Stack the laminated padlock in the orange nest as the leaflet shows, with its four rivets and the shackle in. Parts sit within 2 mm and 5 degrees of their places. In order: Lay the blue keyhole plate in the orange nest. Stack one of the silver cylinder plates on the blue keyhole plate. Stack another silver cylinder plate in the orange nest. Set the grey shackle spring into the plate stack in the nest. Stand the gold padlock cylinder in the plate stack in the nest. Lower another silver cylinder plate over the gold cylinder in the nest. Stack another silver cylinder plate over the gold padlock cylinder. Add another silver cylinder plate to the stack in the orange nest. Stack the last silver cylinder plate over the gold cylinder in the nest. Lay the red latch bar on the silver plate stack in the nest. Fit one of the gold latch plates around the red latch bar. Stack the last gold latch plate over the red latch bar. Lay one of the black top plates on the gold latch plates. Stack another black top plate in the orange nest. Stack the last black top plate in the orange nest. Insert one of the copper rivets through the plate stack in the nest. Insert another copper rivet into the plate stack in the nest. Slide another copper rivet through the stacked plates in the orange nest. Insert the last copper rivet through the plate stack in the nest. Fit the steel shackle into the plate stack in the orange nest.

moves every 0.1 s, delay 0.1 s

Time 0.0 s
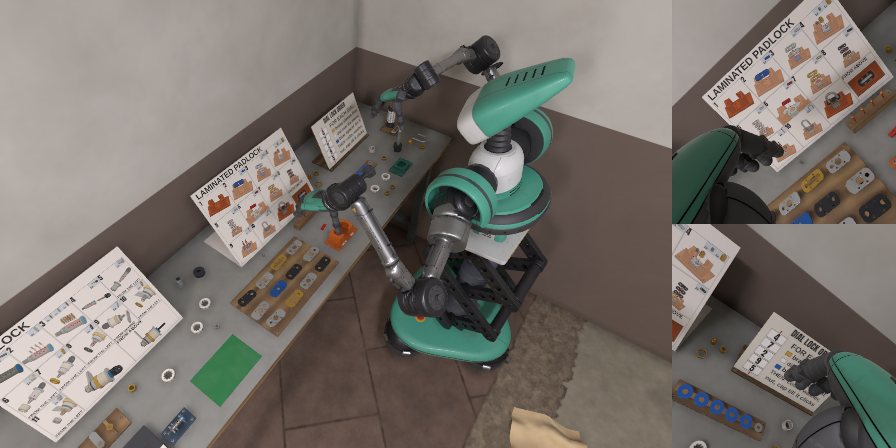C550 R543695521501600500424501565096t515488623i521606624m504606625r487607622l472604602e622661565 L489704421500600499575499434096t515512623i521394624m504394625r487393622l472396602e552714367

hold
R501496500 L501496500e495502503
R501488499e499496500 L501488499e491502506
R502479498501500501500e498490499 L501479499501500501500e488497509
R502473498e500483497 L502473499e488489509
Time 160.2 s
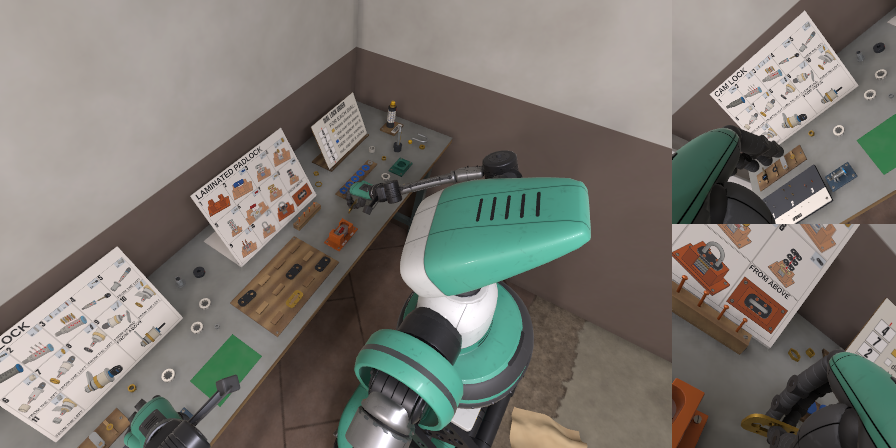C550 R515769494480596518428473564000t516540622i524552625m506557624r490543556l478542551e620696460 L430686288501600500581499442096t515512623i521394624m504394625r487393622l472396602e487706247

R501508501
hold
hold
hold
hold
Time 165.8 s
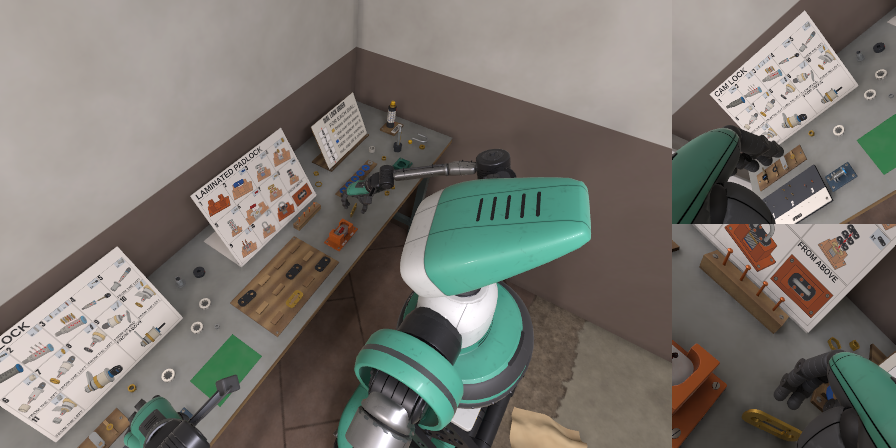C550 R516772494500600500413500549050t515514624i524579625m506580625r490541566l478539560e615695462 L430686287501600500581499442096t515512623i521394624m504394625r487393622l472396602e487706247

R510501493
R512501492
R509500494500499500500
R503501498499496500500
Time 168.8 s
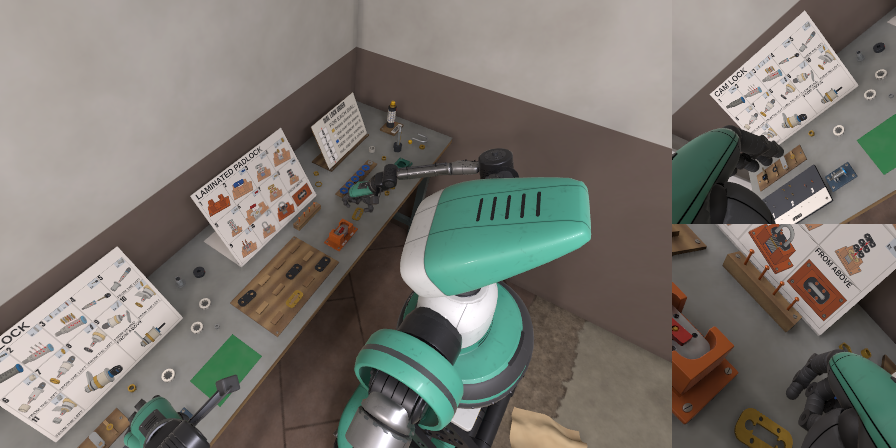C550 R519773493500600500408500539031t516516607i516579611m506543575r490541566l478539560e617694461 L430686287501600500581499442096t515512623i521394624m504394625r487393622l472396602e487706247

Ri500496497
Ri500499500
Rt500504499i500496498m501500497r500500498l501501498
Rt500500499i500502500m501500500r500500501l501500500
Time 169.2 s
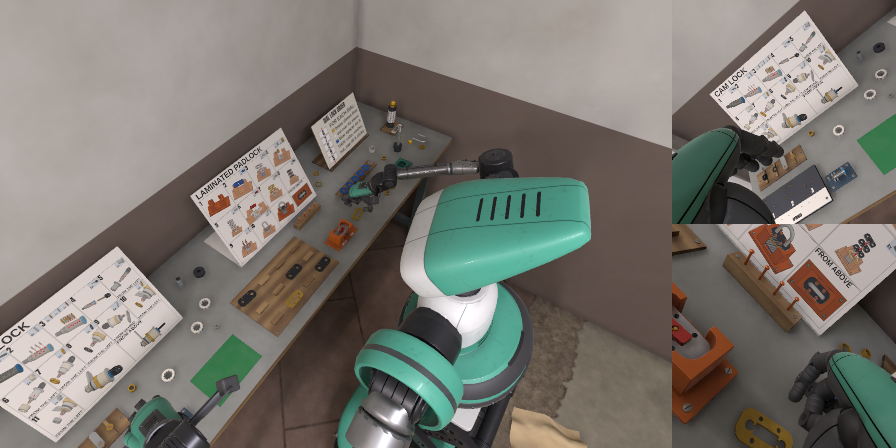C550 R519773493500600500408500539025t516520606i516576608m506543573r490541565l479539559e617694461 L430686287501600500581499442096t515512623i521394624m504394625r487393622l472396602e487706247

Rt500503499i500498498m500500499r500499500l501500500
Rt500498501i500499500m500500501r500500501l500500501
Ri500499500
Rm500500501
Rt500499500
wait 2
R500502500
R501504501
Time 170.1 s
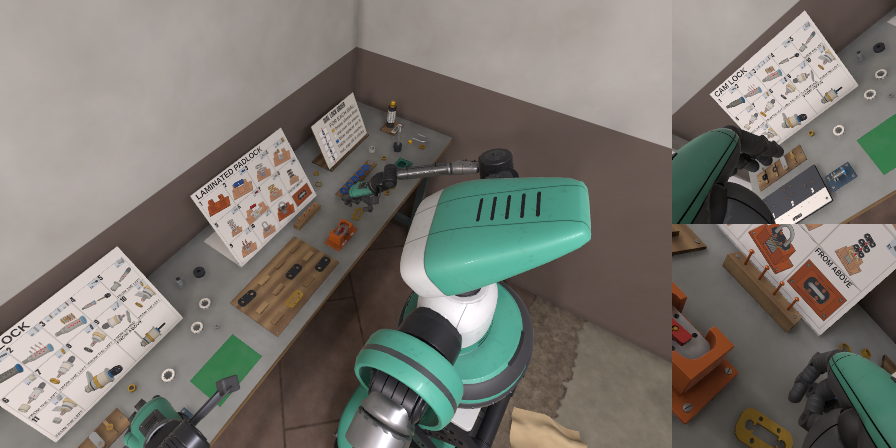C550 R519773493500600500408500539027t516518607i516576608m506543574r490540566l479539560e617694462 L430686287501600500581499442096t515512623i521394624m504394625r487393622l472396602e487706247

R501507502
R501509502
R501512501
R501513501
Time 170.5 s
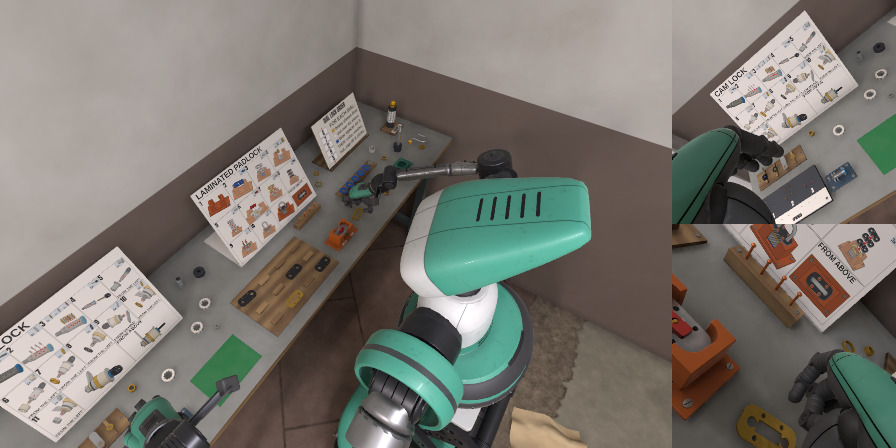C550 R519776494500600500408500539027t516518607i516576608m506543574r490540566l479539560e616696462 L430686287501600500581499442096t515512623i521394624m504394625r487393622l472396602e487706247

R500512500
R500509500
R500506500
R500505500
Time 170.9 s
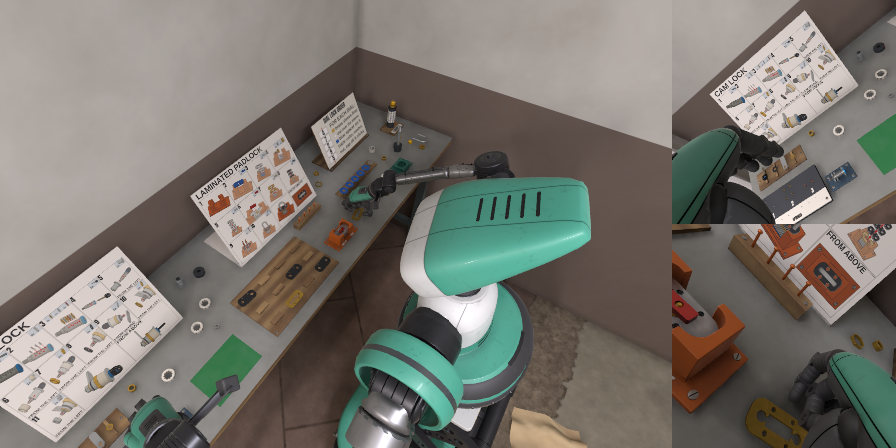C550 R519781494500600500408500539027t516518607i516576608m506543574r490540566l479539560e615697462 L430686287501600500581499442096t515512623i521394624m504394625r487393622l472396602e487706247

hold
hold
Rt500503500i500497500
Rt501505500i501495500
hold
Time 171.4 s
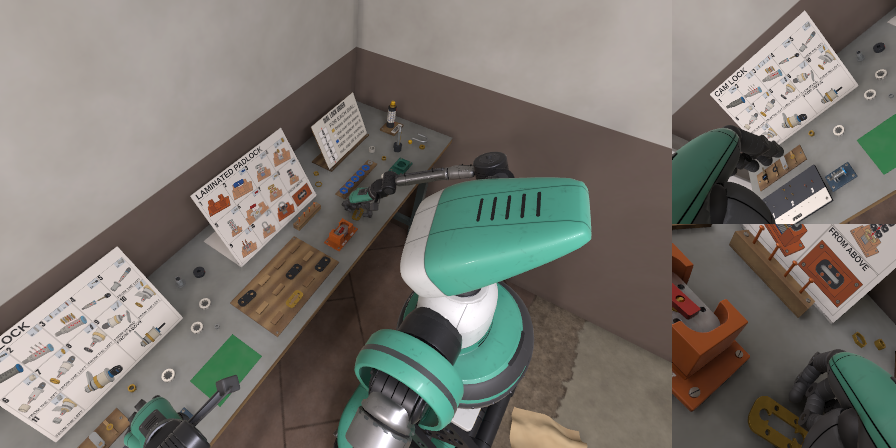C550 R519782494500600500408500539025t516519607i516574607m506543574r490540566l479539560e615698462 L430686287501600500581499442096t515512623i521394624m504394625r487393622l472396602e487706247

Ri500495501
Ri500495501
hold
Rt500503500i501495500
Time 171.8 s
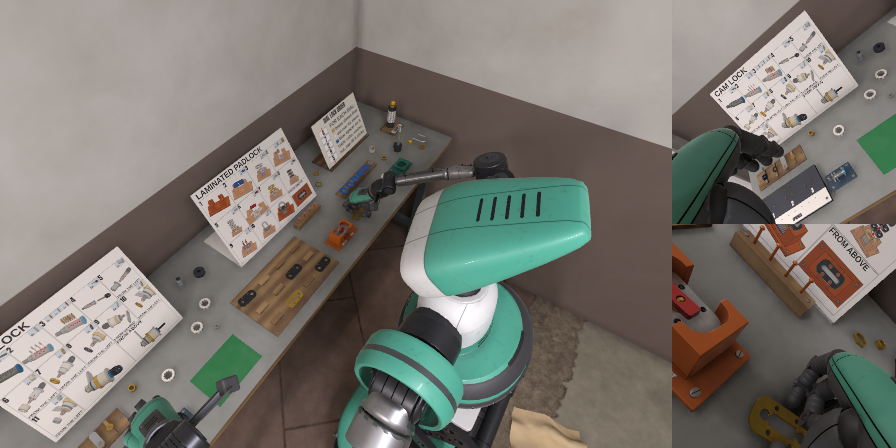C550 R519781494500600500408500539018t517523607i517568608m506543574r490540566l479539560e615698462 L430686287501600500581499442096t515512623i521394624m504394625r487393622l472396602e487706247

Rt500504500i501495500
Rt500502500i500497500
Rt500501499i500498499m500500499
Rt500503498i500496498m500500497r500500497l501500497
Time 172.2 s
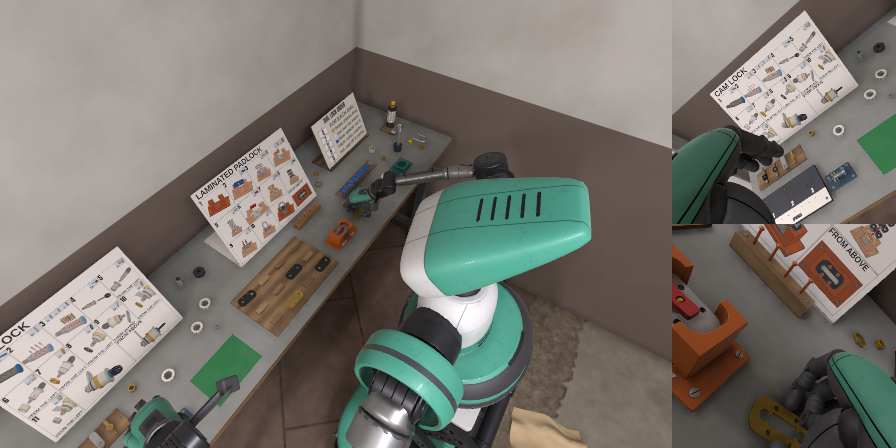C550 R519781494500600500408500539016t517524607i517566608m506543574r490540566l479539560e615698462 L430686287501600500581499442096t515512623i521394624m504394625r487393622l472396602e487706247

R501498500i501496498
R501495500t500504498i501494498m500500497r500500497
R500490501m500500497r500500497l500500498
R499487501
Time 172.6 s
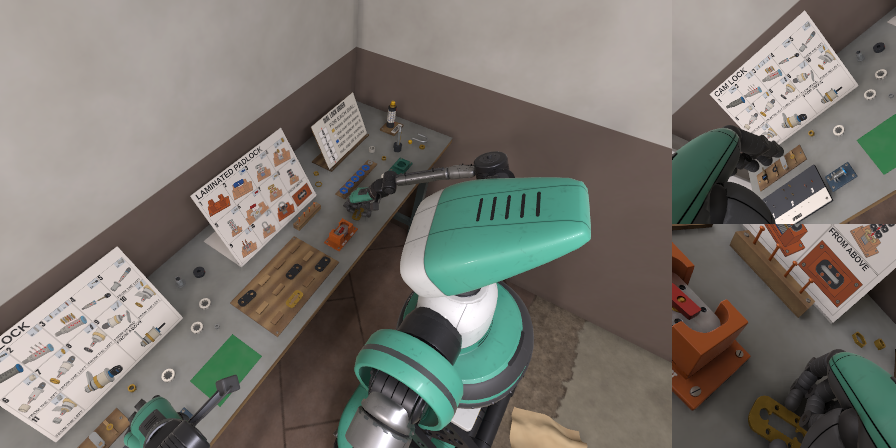C550 R519780494500600500408500539016t517525607i517567608m506543571r490540563l479539557e615697462 L430686288501600499581499442096t515512623i521394624m504394625r487393622l472396602e487706247

R499484500m500500497r500500497l500500498
R499481499500501500500m500500497r500500497l501501498
R497475494500503500500
R493471488500505500500m500500497r500501498l500501498
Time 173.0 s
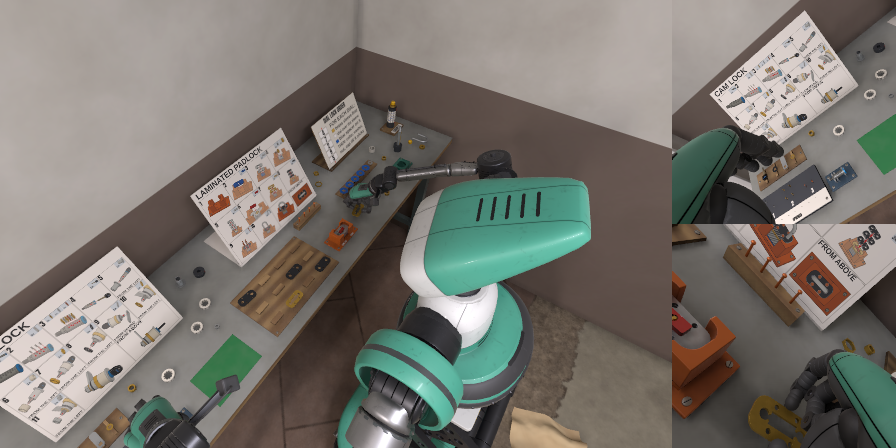C550 R519773493500600500408500540016t517525607i517567608m506544567r490540559l479540554e617694461 L430686288501600499581499442096t515512623i521394624m504394625r487393622l472396602e487706247

R486475476501506501500
R479482465501508501500
R476492458500508501500m500501499r500501499l500501499e486505504
R476497458500508501500
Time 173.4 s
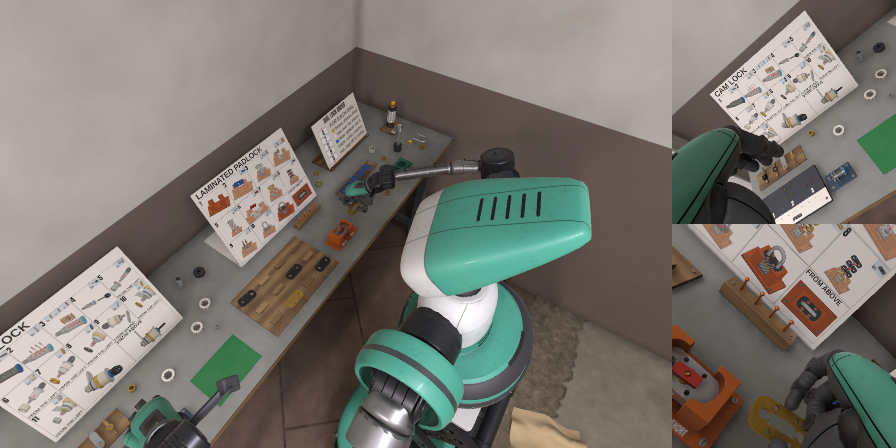C550 R512764482499600501413499549016t518525607i517567608m506544565r490541558l478541553e615694462 L430686287501600499581499442096t515512623i521394624m504394625r487393622l472396602e487706247

R479502464500507501500
R484507472500506500500
R490511482500504500500
R495511490
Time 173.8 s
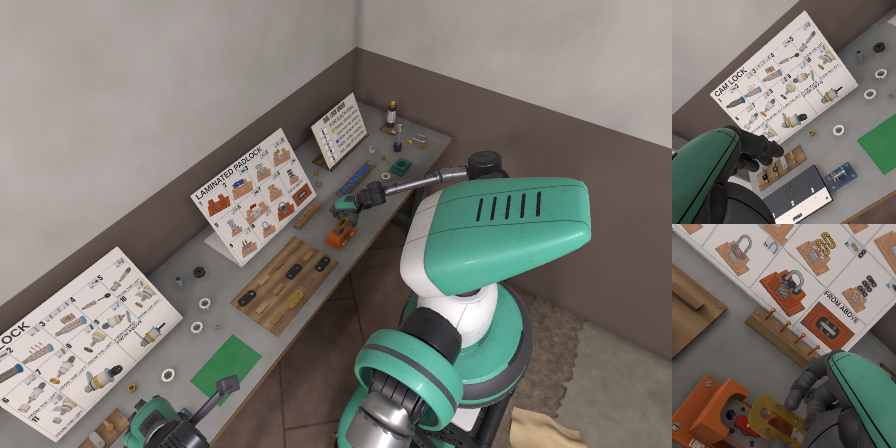C550 R504766468499600501418498557016t518525607i517567608m506545564r490542557l478541552e608699463 L430686287501600499581499442096t515512623i521394624m504394625r487393622l472396602e487706247

R498507497
R500503499
hold
hold
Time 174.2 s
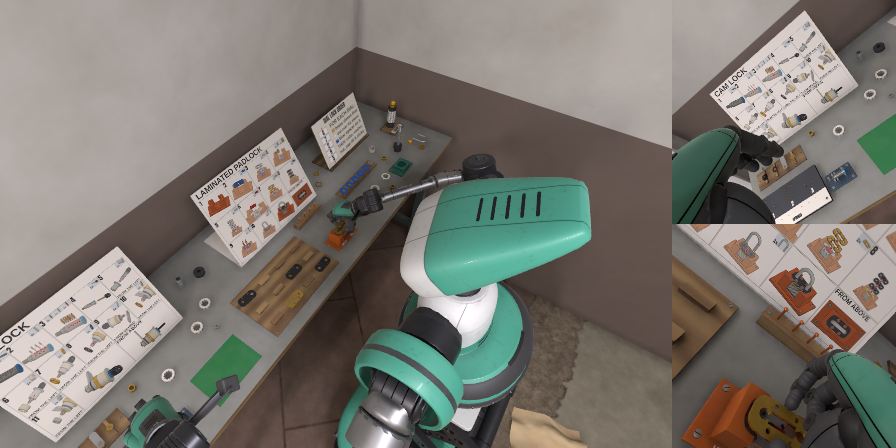C550 R503769466499600501418498557016t518525607i517567608m506545564r490542557l478541552e607700463 L430686288501600499581499442096t515512623i521394624m504394625r487393622l472396602e487706247

R500501500499500501500
R500502500
R500503501499500501500
R500503501
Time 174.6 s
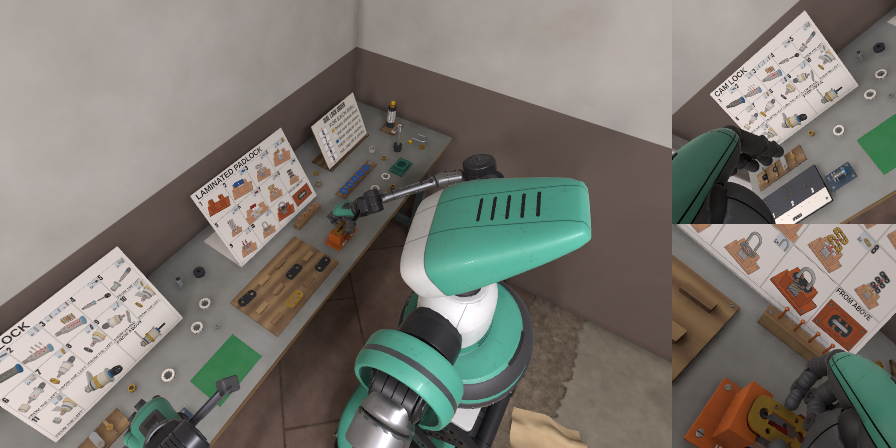C550 R503769466498600500418498557016t518525607i517567608m506545564r490542557l478541552e607701463 L430686287501600500581499442096t515512623i521394624m504394625r487393622l472396602e487706247

R500503500
R500503500
R500503500
R501502500
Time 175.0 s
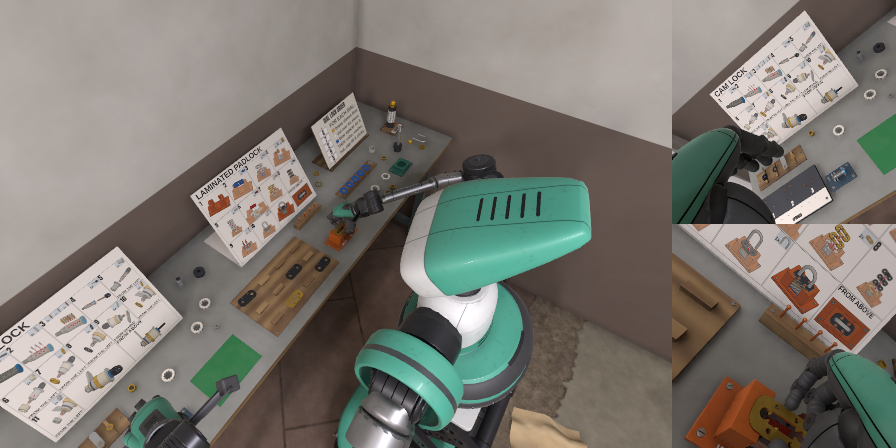C550 R503771467497600500418498558016t518525607i517567608m506545564r490542557l478541552e607701463 L430686287501600500581499442096t515512623i521394624m504394625r487393622l472396602e487706247

hold
hold
R500501499
R500502499500499500500
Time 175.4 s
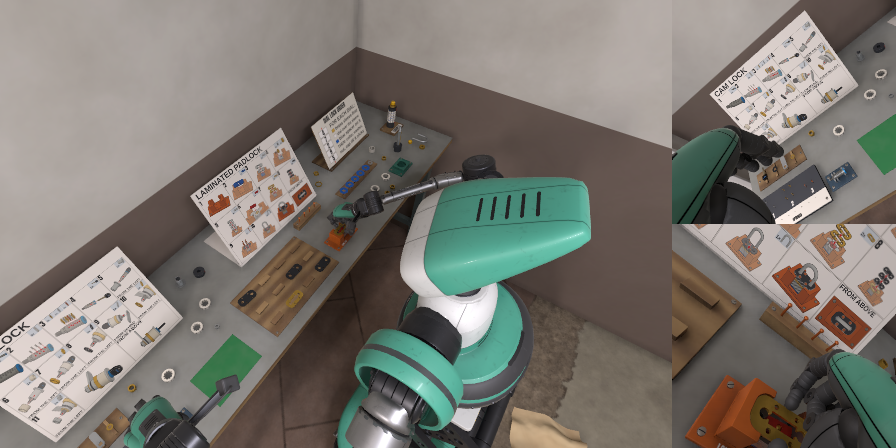C550 R503771467497600500418498557016t518525607i517567608m506545564r490542557l478541552e607701463 L430686287501600500581499442096t515512623i521394624m504394625r487393622l472396602e487706247

R500503500
hold
R500502500
hold
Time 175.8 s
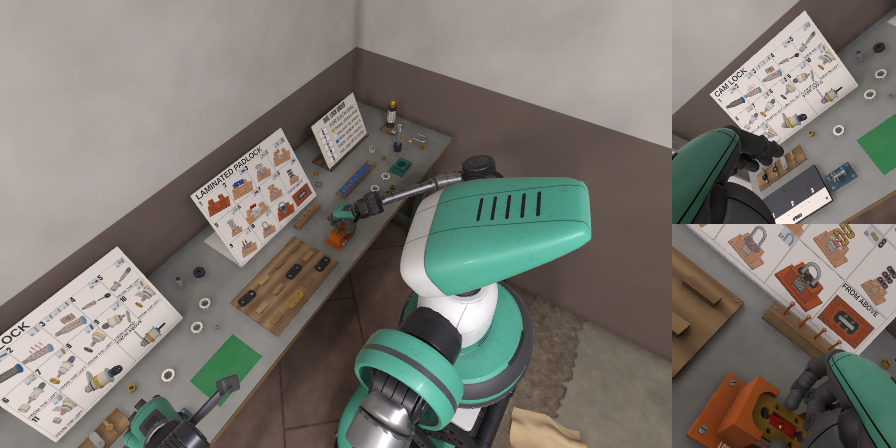C550 R503772467497600499418498557016t518525607i517567608m506545564r490542557l478541552e607702463 L430686287501600500581499442096t515512623i521394624m504394625r487393622l472396602e487706247

R500502500
R500502500500501500500
hold
hold
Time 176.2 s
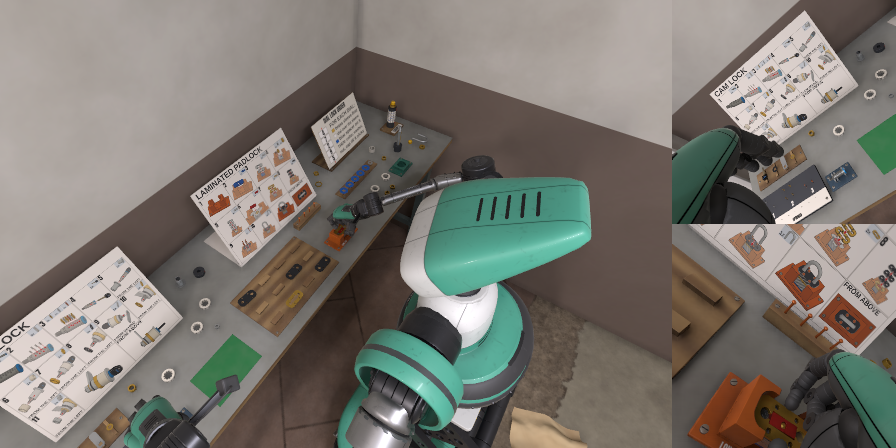C550 R503773467497600499418498557016t518525607i517567608m506545564r490542557l478541552e607702463 L430686288501600499581499442096t515512623i521394624m504394625r487393622l472396602e487706247

hold
Rt500502500i501497499
Rt501500500i500499500
Rt500499500i500501500
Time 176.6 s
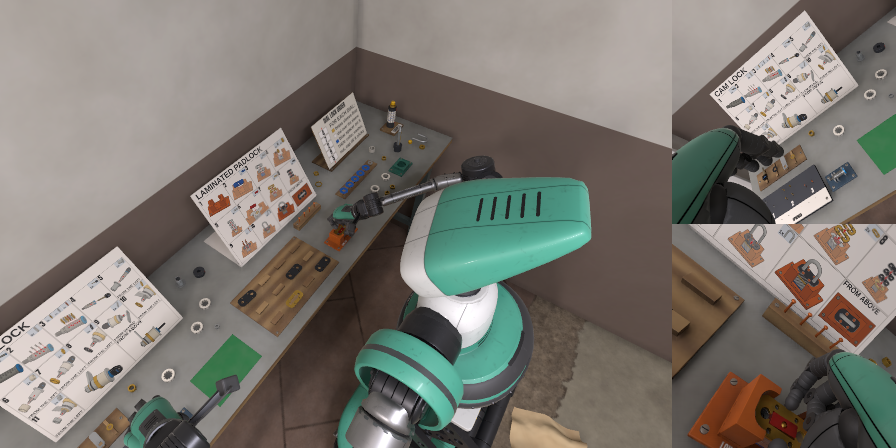C550 R503773467497600499418498557016t518525607i517567609m506545564r490542557l478541552e607702463 L430686287501600500581499442096t515512623i521394624m504394625r487393622l472396602e487706247

Rt500498500i500502500
Rt499497500i499503500
Rt499493500i499508499m500499504r500500502l501498502
Rt499496499i499506499m500499507r500497503l501498503
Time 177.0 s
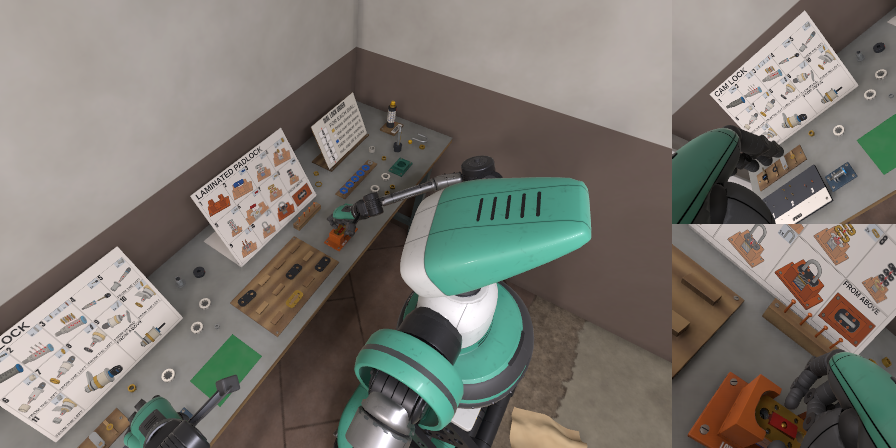C550 R503773467497600499418498557020t517522607i517570609m506544564r490542557l478541552e607702463 L430686287501600500581499442096t515512623i521394624m504394625r487393622l472396602e487706247

Rm500499507r500499506l500499503
Rm500500506l500499505
Rr500500503
R500496499r500500502l500500504
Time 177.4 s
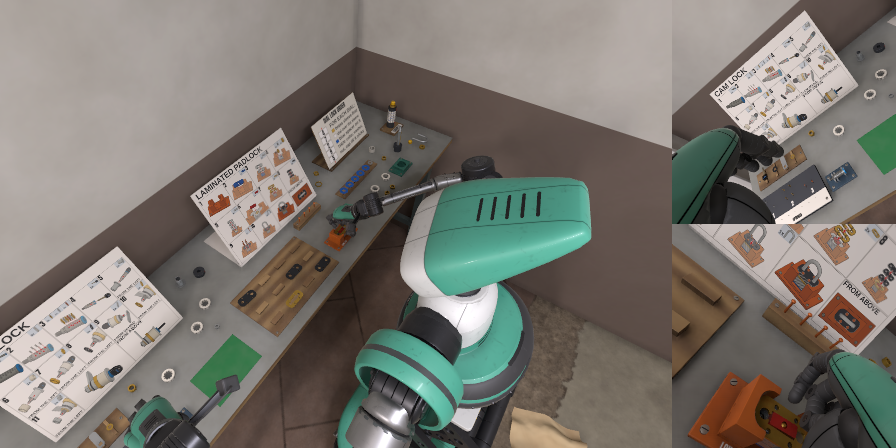C550 R503773467497600499418498557026t517519606i516575608m506543573r490540563l478539557e607702463 L430686287501600500581499442096t515512623i521394624m504394625r487393622l472396602e487706247

R500488498m500500501r500500502
R497481495
R493476488r500500502
R487480477
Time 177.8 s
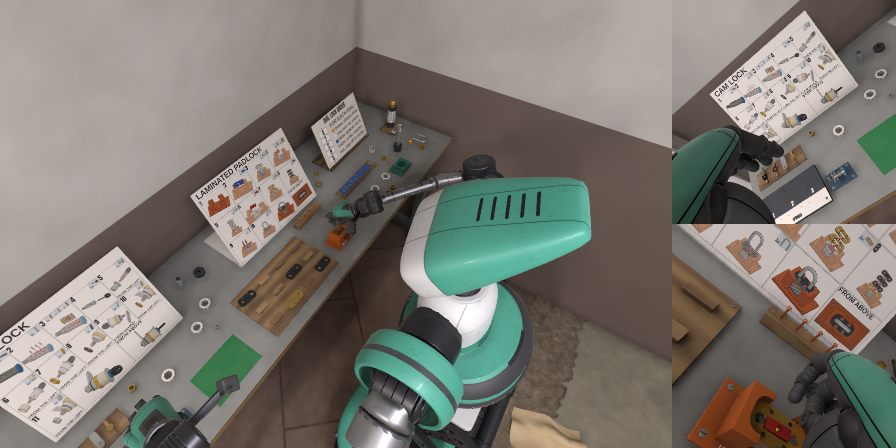C550 R502768465497600500418498558026t517519606i516575608m506543574r490540565l478539560e607701463 L430686287501600500581499442096t515512623i521394624m504394625r487393622l472396602e487706247

R480488467e476506503
R475497459
R474501456500500499500
R474503455
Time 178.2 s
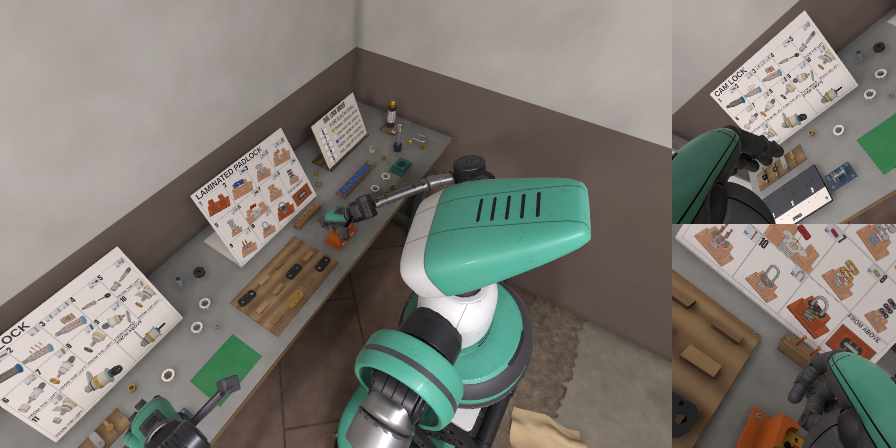C550 R494764451497600500418498557026t517519606i516575608m506543574r490540566l478539560e594705464 L430686287501600499581499442096t515512623i521394624m504394625r487393622l472396602e487706247

R474504455
R475504455e458515489
R475504455e457513486
R474503456e457513483
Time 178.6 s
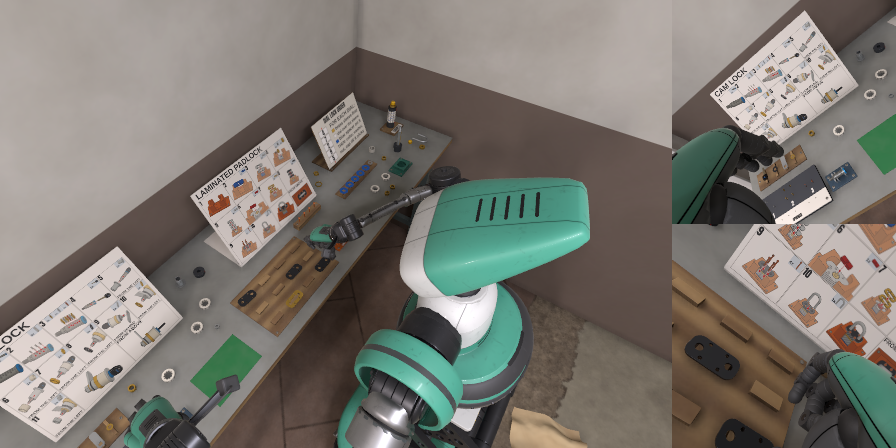C550 R483765432498600499418499557026t517519606i516575608m506543574r490540566l478539560e577712459 L430686287501600499581499442096t515512623i521394624m504394625r487393622l472396602e487706247

R474504455500500499500e458514479
R475503456e459512477
R476503458e462509475
R479506463e468508476
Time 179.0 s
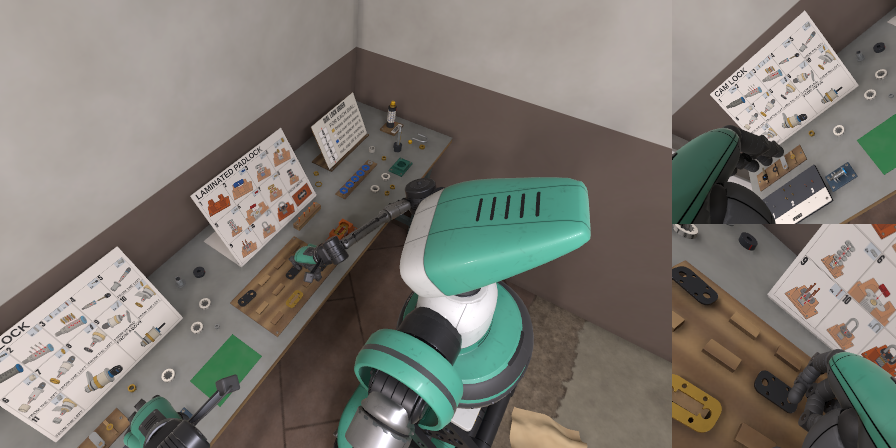C550 R472767413500600500418500557026t517519606i516575608m506543574r490540566l478539560e559718450 L430686287501600499581499442096t515512623i521394624m504394625r487393622l472396602e487706247

R482508469
R488511478500499500500
R494512489
R498511496500500500500
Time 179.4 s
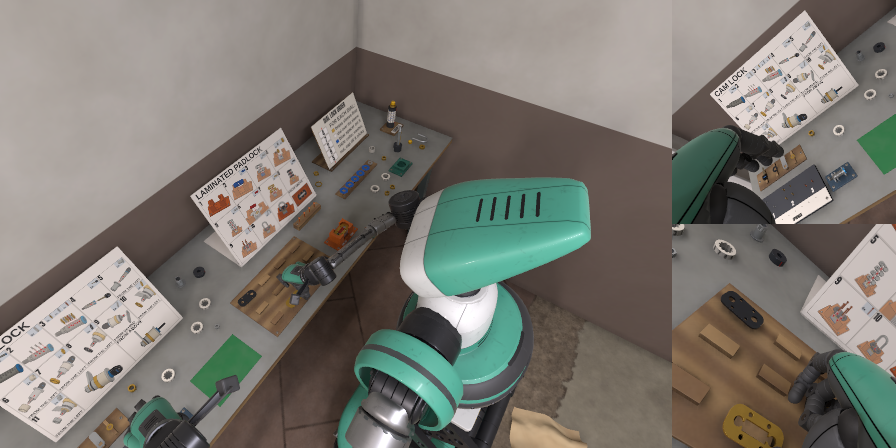C550 R465771402500600500418500557026t517519606i516575608m506543574r490540566l478539560e551720443 L430686287501600499581499442096t515512623i521394624m504394625r487393622l472396602e487706247

hold
hold
hold
hold
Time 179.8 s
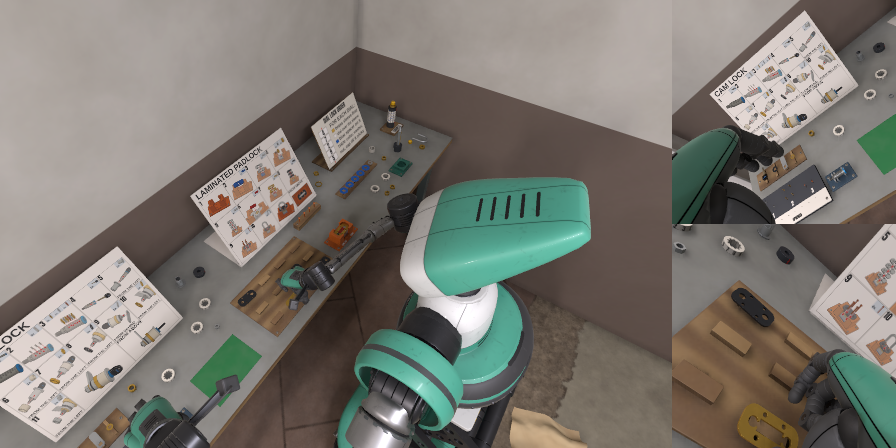C550 R465773401500600500418500557026t517519606i516575608m506543574r490540566l478539560e551721442 L430686287501600500581499442096t515512623i521394624m504394625r487393622l472396602e487706247

hold
R500499501
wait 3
R500503500
R501507500
R501510500
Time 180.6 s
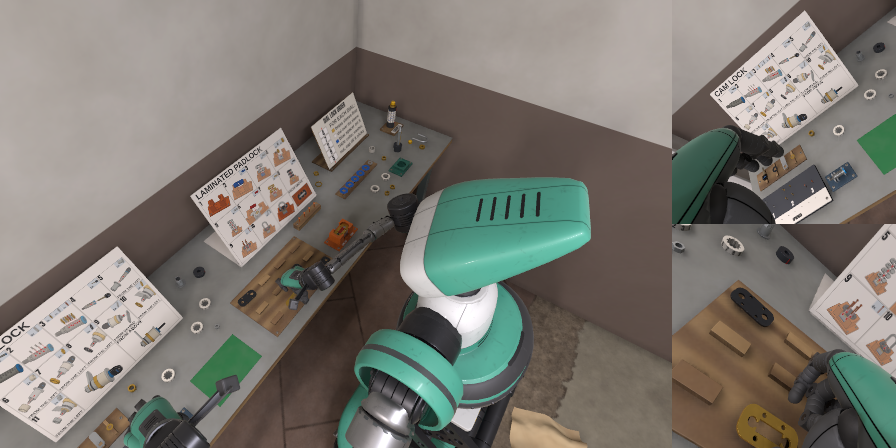C550 R465774401500600500418500557026t517519606i516575608m506543574r490540566l478539560e552721442 L430686287501600500581499442096t515512623i521394624m504394625r487393622l472396602e487706247

R501511500500499500500
R501509499
R501507500
R500503500
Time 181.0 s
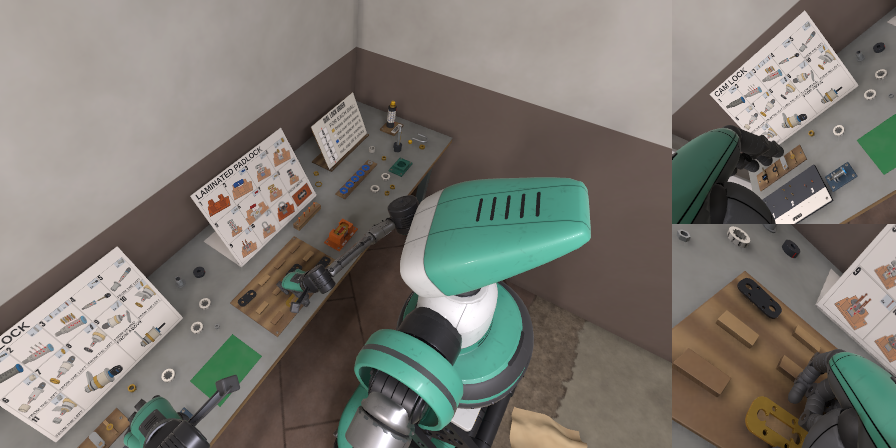C550 R465778401500600500417500556026t517519606i516575608m506543574r490540566l478539560e552723441 L430686287501600500581499442096t515512623i521394624m504394625r487393622l472396602e487706247

hold
hold
Rt500504500i500495500
hold
R500500500t500504500i501495500
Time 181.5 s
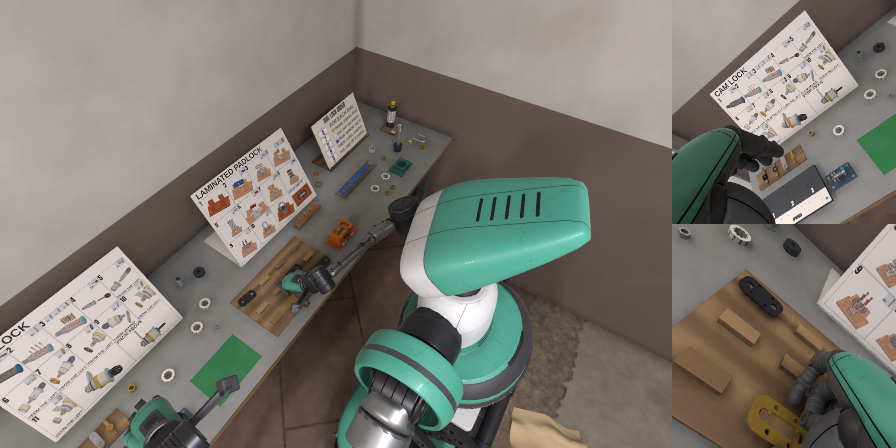C550 R465778401500600500417500556021t517521606i517571608m506543574r490540566l478539560e552723441 L430686287501600500581499442096t515512623i521394624m504394625r487393622l472396602e487706247

Ri501495500
Ri500495500
Rt500503500i500495500
Rt501503500i501495500
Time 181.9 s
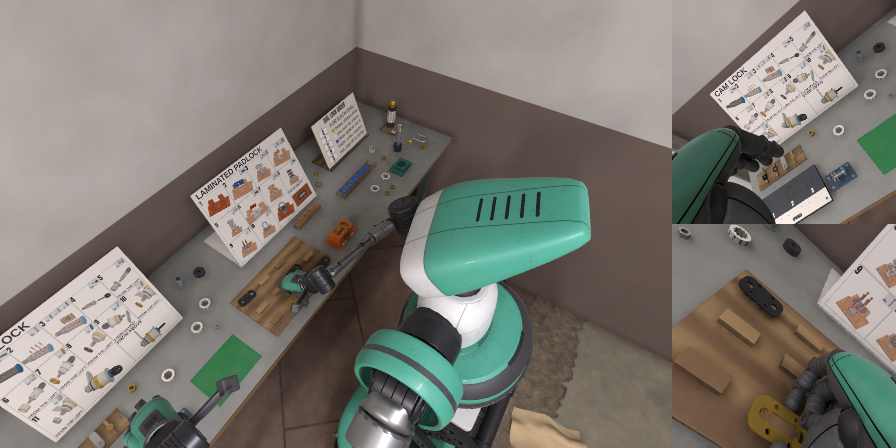C550 R465778401500600500417500556017t517524607i517566608m506543574r490540566l478539560e552723441 L430686287501600500581499442096t515512623i521394624m504394625r487393622l472396602e487706247

Rt500501500i500498499r500500499
Rt501503499i501496498m500500498r500500497l501500498
Rt500503498m500500497
R500498500t500504498i501494498m500500497r500500497l501500497
R500495500m500500497r500500497
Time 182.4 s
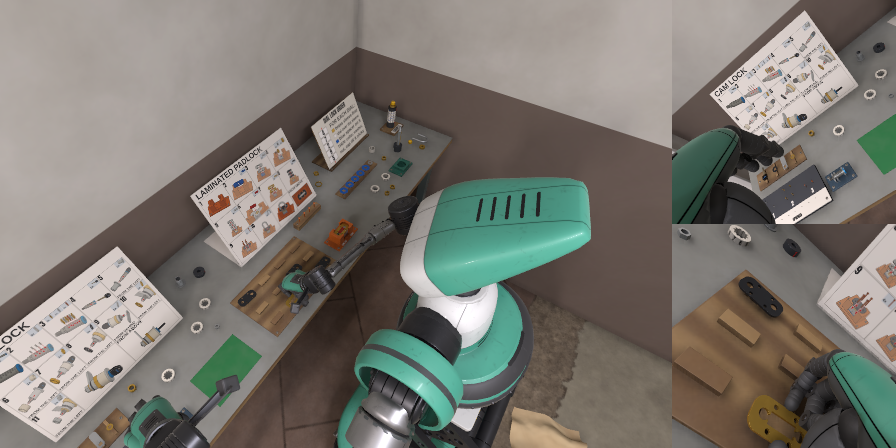C550 R465778401500600500417500556016t517524607i518567608m506543572r490540564l479540558e552723441 L430686287501600500581499442096t515512623i521394624m504394625r487393622l472396602e487706247

R500490501m500500497l500500498
R501485501m500500497r500500497l500500498
R503479505e500490508
R506474511m500500497r500501497l500501498e504487513
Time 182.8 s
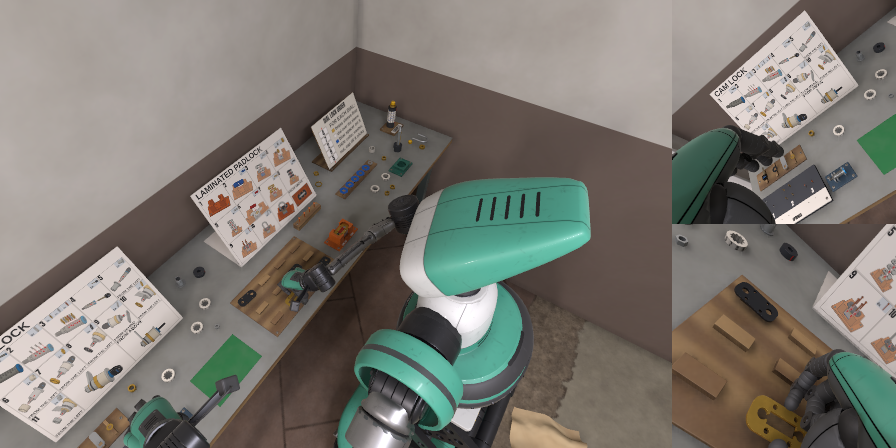C550 R465773401500600500417500556016t517525607i517567609m506543568r491540561l479540555e552721443 L430686287501600500581499442096t515512623i521394624m504394625r487393622l472396602e487706247

R512475521e513488518
R519483532500501500500e525490523
R523491541m500501498r499501499l500501498e534490526
R525496545e539490525
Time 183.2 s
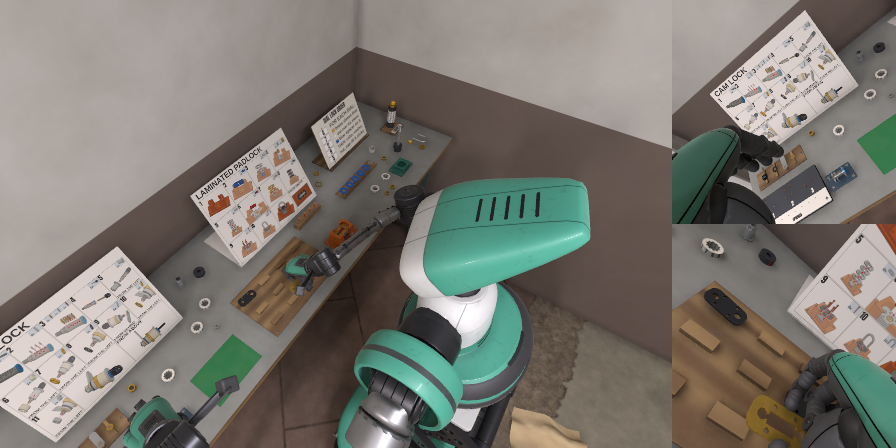C550 R471765412500600500418500557016t517525607i517567609m506543566r491541558l479541554e562716452 L430686287501600500581499442096t515512623i521394624m504394625r487393622l472396602e487706247

R526498545e542489523
R526499545500500500500e542488519
R526499545e542487516
R527500545501500500500e542485513
